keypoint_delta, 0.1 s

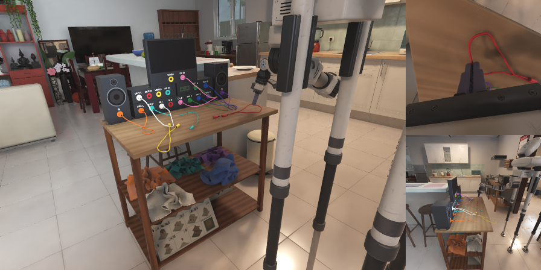R 286 363 1312, -26 96 9, -36 -1 -93, 3. Base. Camera 1209, -2 39 92, 100 5 0

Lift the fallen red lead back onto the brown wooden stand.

R514516507504500505501500497 B500500500
